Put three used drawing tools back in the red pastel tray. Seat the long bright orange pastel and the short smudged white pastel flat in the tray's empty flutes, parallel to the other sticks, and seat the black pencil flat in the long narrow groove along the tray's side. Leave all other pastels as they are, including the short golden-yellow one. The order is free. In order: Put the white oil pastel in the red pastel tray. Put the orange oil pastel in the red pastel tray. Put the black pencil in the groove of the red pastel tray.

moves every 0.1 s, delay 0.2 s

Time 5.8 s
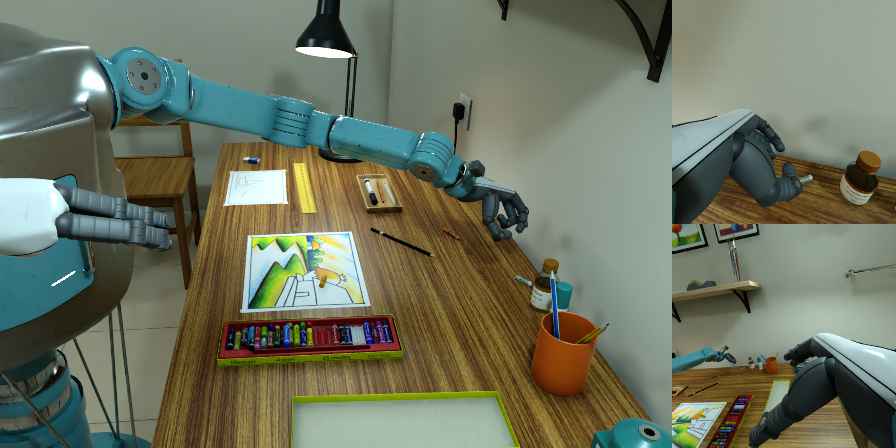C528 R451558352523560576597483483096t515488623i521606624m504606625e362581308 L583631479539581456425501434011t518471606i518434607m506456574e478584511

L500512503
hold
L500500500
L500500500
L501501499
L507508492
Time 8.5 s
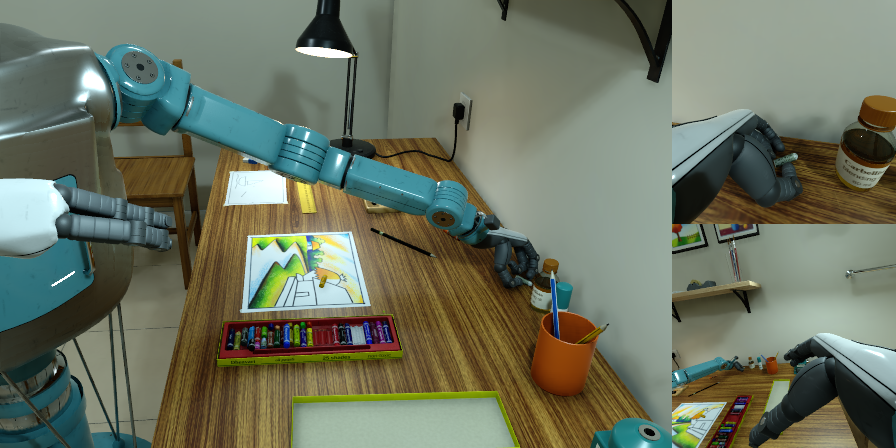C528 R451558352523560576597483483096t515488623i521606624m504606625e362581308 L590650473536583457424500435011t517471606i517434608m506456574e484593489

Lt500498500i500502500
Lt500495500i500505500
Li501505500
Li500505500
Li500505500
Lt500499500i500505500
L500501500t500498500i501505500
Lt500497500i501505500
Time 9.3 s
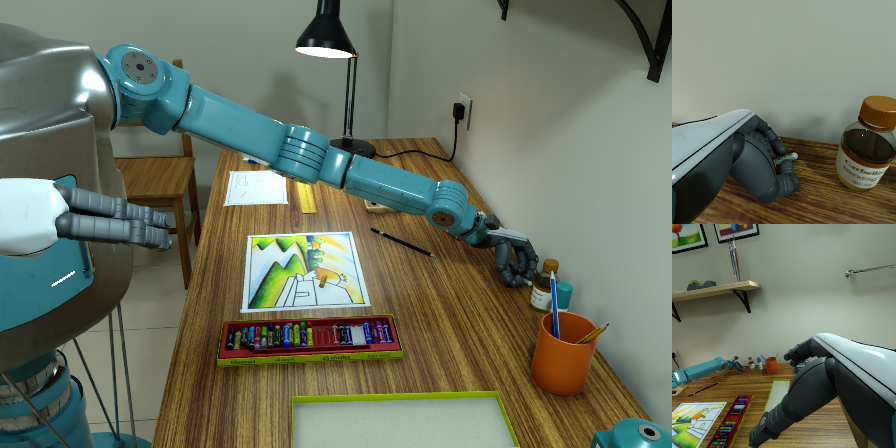C528 R451558352523560576597483483096t515488623i521606624m504606625e362581308 L590650473536583457424500435003t517466606i518440608m506456574e484592489

Lt500497500i501505500
Lt500500499i500501499
Lt500498498i500503497m500500497
Li500502497
L500501499t500497499i500503499m500500497
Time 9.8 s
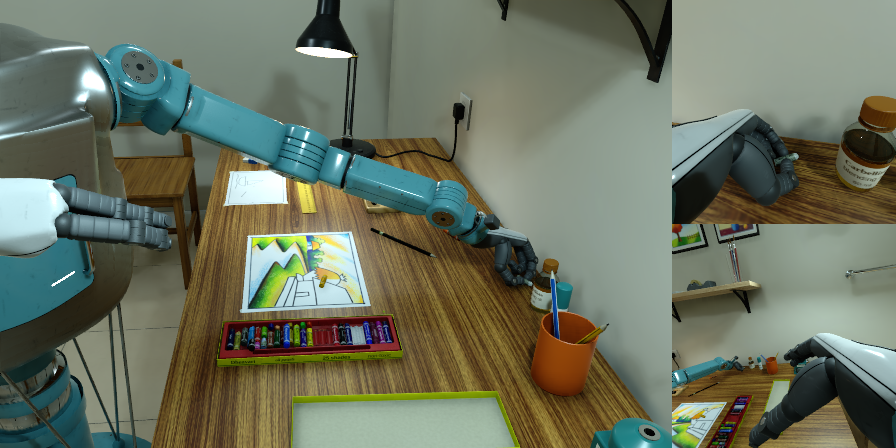C528 R451558352523560576597483483096t515488623i521606624m504606625e362581308 L590650473536583457424500435000t518465607i519445609m506456574e484592489

Lt500498500i500502500m500500497
Lm500500497
Lm500500497
L500501500
L500500500t501497499i501503499
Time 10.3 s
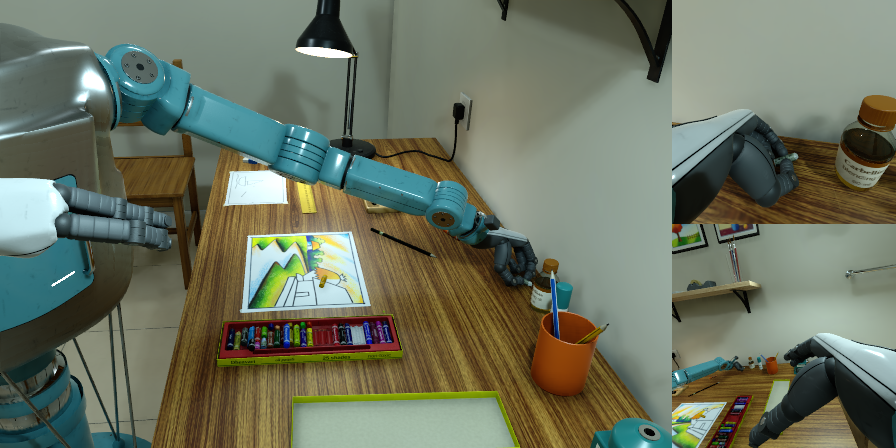C528 R451558352523560576597483483096t515488623i521606624m504606625e362581308 L590651473536583457424500435000t518465606i519445608m506456570e484593489

L500495500t501496499m500500498
L500490500
L500485501t500498499m500500499
L500483500
L501481500m500500501
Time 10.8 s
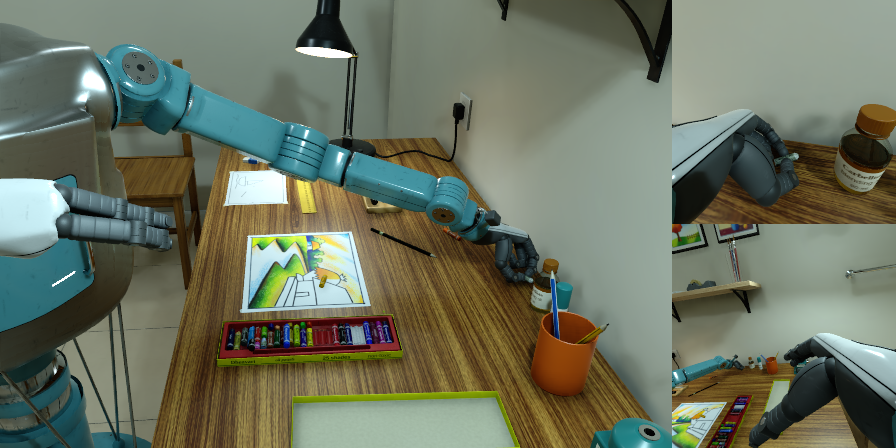C528 R451558352523560576597483483096t515488623i521606624m504606625e362581308 L590648473536583457424500435000t518465606i519445608m506456567e484592490

L500481500
L500487500
hold
hold
hold
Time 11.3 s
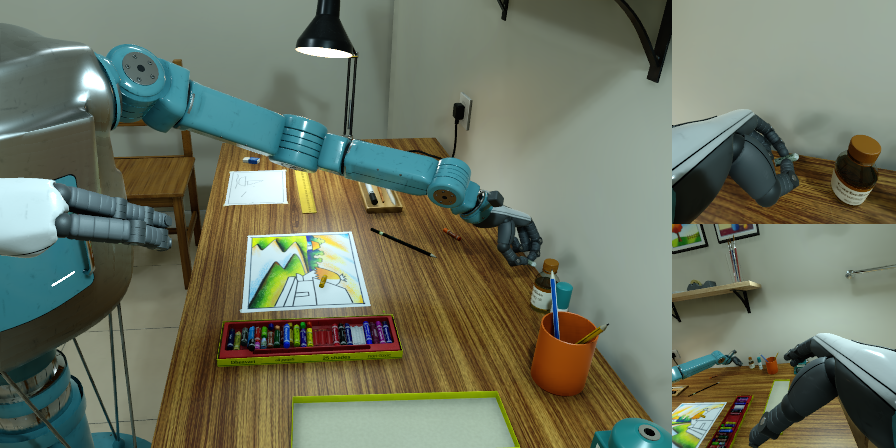C528 R451558352523560576597483483096t515488623i521606624m504606625e362581308 L590639473536583457424500435000t518465606i519446608m506456567e483590495

hold
R499495500e498494500 L500495500e497504494
R499490501e497487501 L500489500e495506486
R499488500e497485502 L499488500e494505481
R501494499e498491501 Le496506481
L500501500
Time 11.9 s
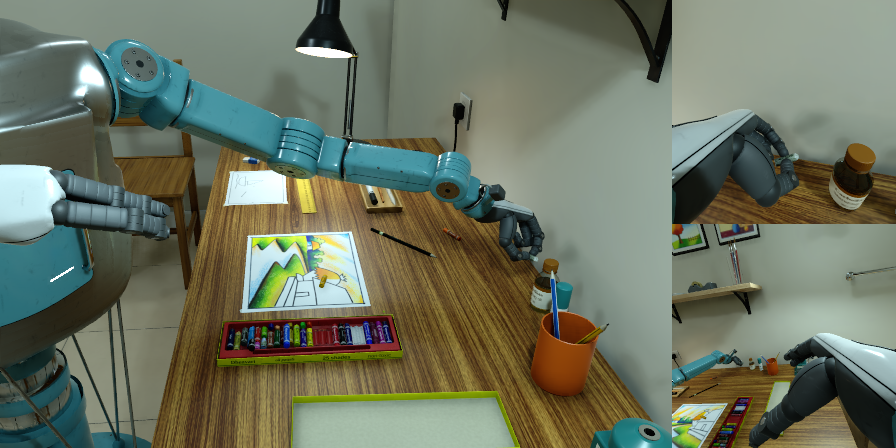C528 R450554352523560576597483484096t515488623i521606624m504606625e362579308 L590636473536583457424500435000t518465606i519446608m506456567e482591493

L501502500
hold
hold
L487498494500502500500e489513509
L473496488500505500500
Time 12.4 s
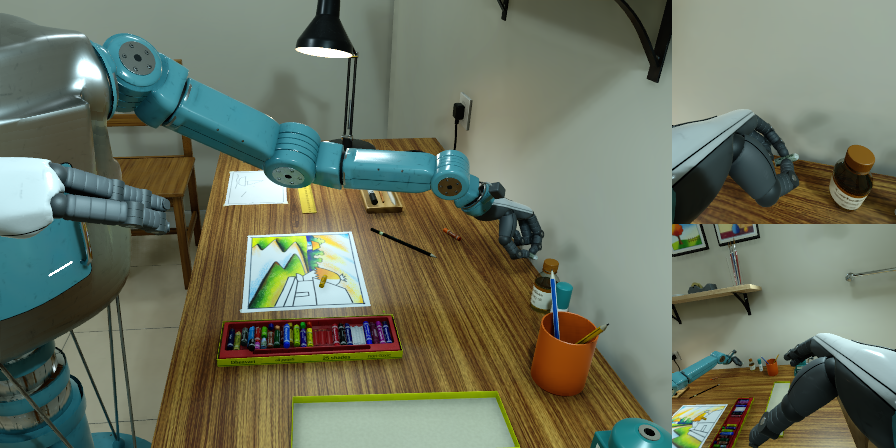C528 R451554352523560576597484483096t515488623i521606624m504606625e361576308 L590636473536583457424500435000t518465606i519446608m506456567e481593488

L461495484500508500500
L455493480500510500500
L451494478500510500500
L451494477500510500500t501496498i500503498
L451495477500511501500m500500499
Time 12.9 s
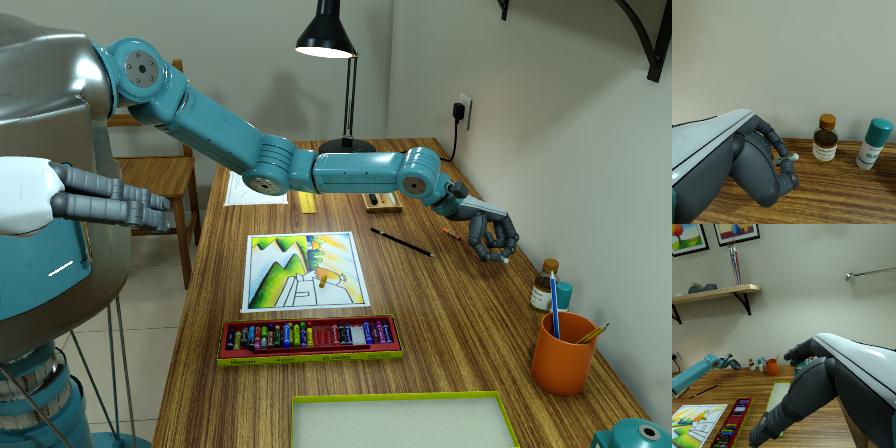C528 R451554352523560576597484484096t515488623i521606624m504606625e361576308 L572633465531583454417501445000t518465606i519446608m506456567e470602498

L451496477499511501500t501495498i500504498m500500498
L450497477499511501500e476504520
L450498477500511501500
L450500477500511501500m500499499
L451501477499511501500
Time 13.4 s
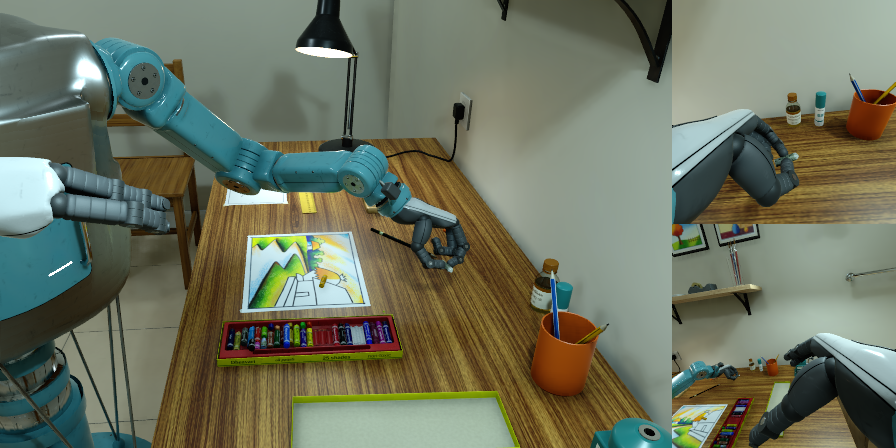C528 R451554352523560576597484484096t515488623i521606624m504606625e361576308 L546631453522583449408501461000t518465606i519446608m506456566e455607510

L451502477499511501500
L451503477500510501500
L452504478500510500500e479503507
L454504479499510500500e481502507
L462505483499508501500e484502504
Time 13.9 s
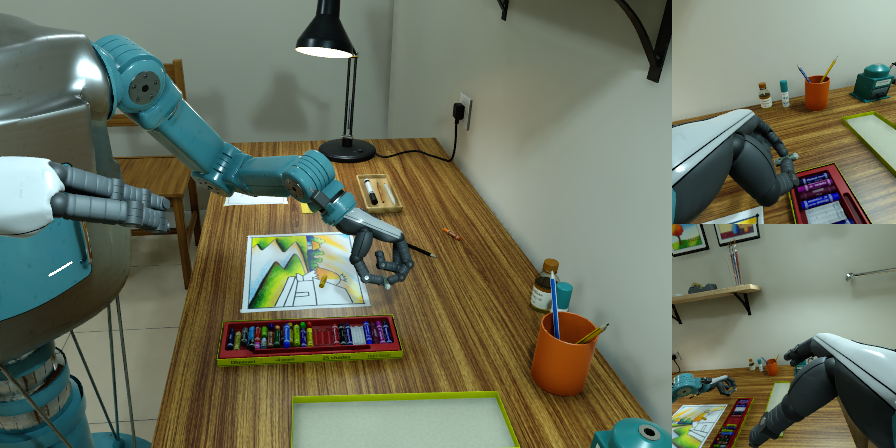C528 R451554352523560576597483484096t515488623i521606624m504606625e361576308 L519631441512583446402500479000t518465606i519446608m506455565e443610515

L470506486500506501500t501497499i501503498
L476509489500504500500m500501501
L479512490500503500500m500501502
L482514492t500497499
L487514494m500500502
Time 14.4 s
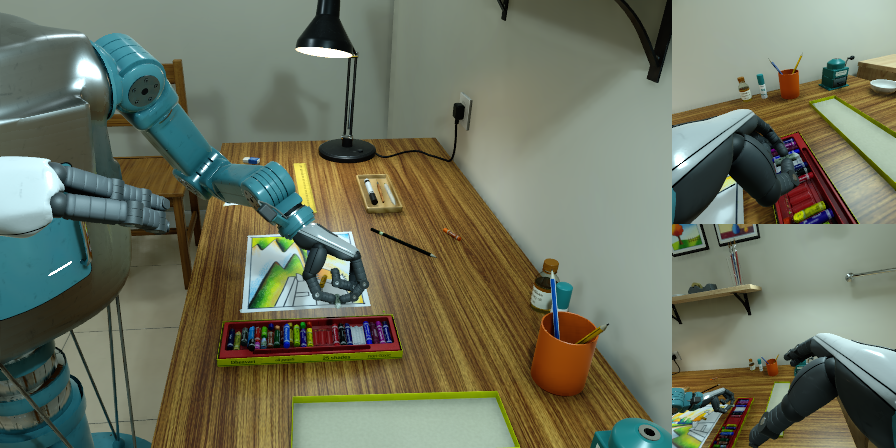C528 R451554352523560576597483484096t515488623i521606624m504606625e361576308 L501635432506583444400500491000t518465606i519446608m506456565e433612516

L493510497
hold
hold
hold
L500507500
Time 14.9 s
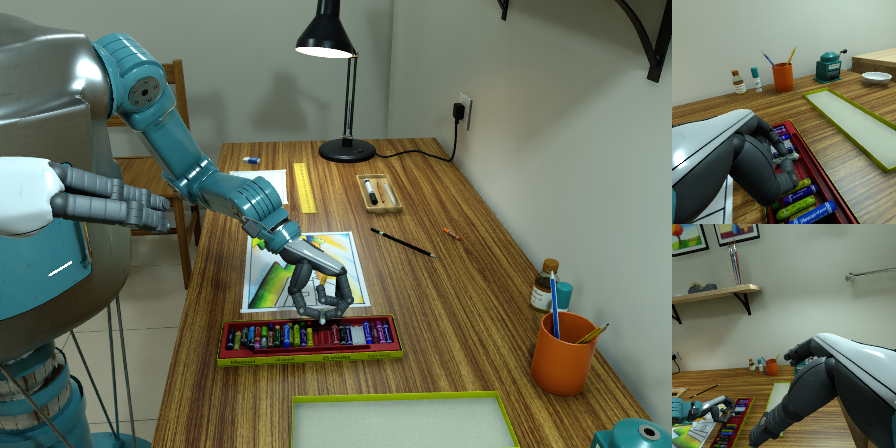C528 R451554352523560576597483483096t515488623i521606624m504606625e361576308 L496640430505583444400500492000t518465606i519446608m506456567e428614514

L500513500
L500513500499500500500
L500510500
L500508500
L500507500
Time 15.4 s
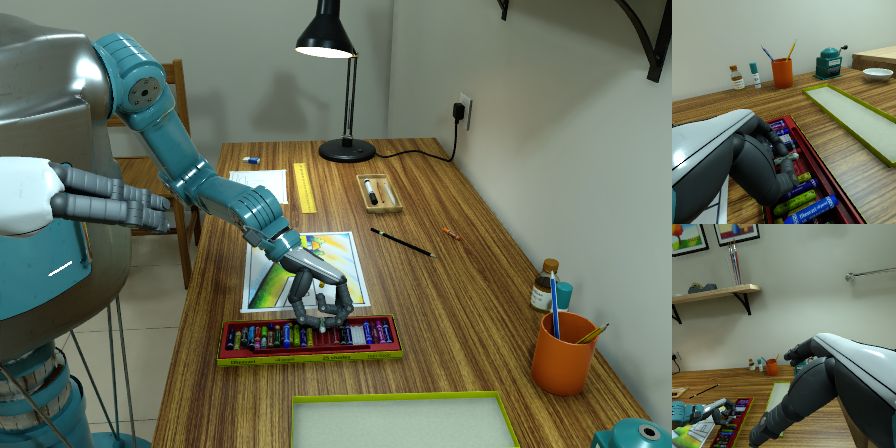C528 R451554352523560576597483483096t515488623i521606624m504606625e361576308 L496644430505583444400500492000t518465606i519446608m506456567e426615514

hold
hold
hold
Lt500499499i500501499
Lt500500501i500501500
Lt500501500i500499500
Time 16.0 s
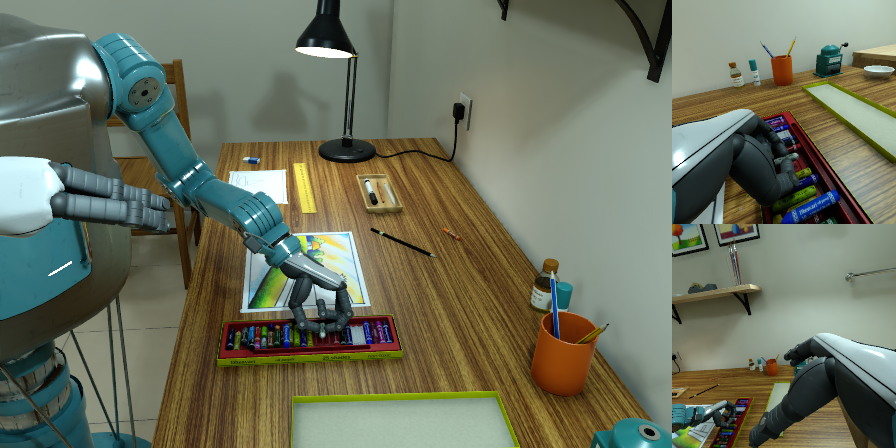C528 R451554352523560576597483483096t515488623i521606624m504606625e361576308 L496647430505583444400500492000t518465606i519446608m506456567e425615514

Lt500502500i500498500
Lt500502499i500497499
Lt500503500i500497500
Lt500502500i499495500m500500502
Lt500499500m500501504
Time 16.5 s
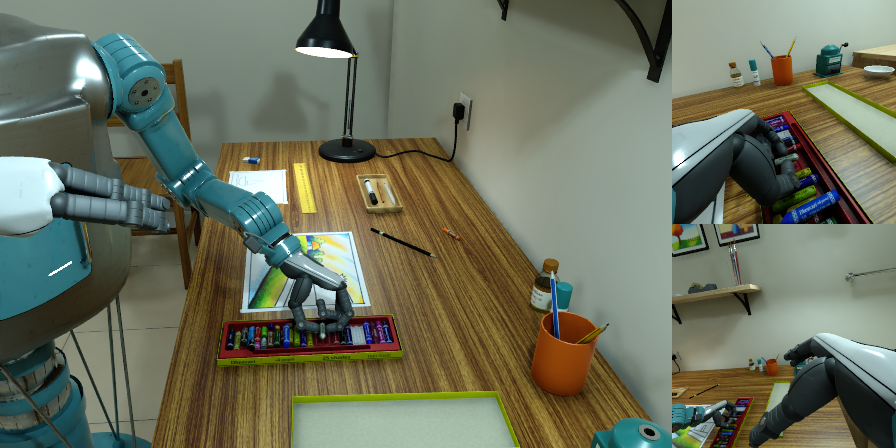C528 R451554352523560576597483483096t515488623i521606624m504606625e361576308 L496647430505583444400500492003t518467606i519444608m506456568e425615514

Lm500501505
Lm500500504
hold
Lm500500502
hold
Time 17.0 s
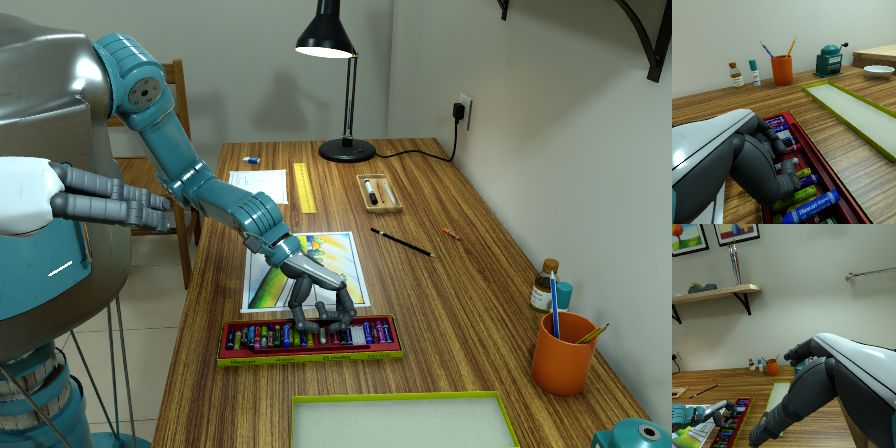C528 R451554352523560576597483483096t515488623i521606624m504606625e361576308 L496647430505583444400500492005t518467606i518439608m506457573e425615514

hold
L501487501t499505501i499496500
L504476505500499501500e513493507
L510478516500498500500t500504500
L517486527500496500500
L523492536501495500500
L527495542501494500500
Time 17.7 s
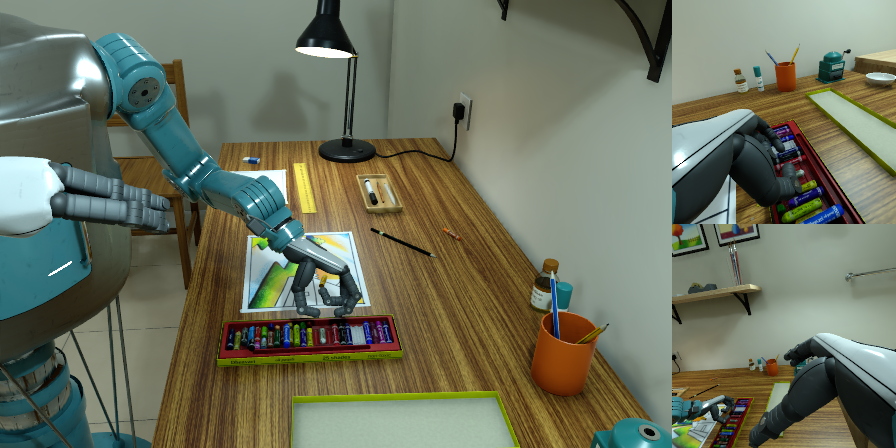C528 R451554352523560576597483483096t515488623i521606624m504606625e361576308 L498640433505583444400500490011t517471607i517435608m506457574e428612517

L528496545500494500500
L528496545500493500500e502481518
L528496544501493500500
L528497544501494500500
L527498544500494500500
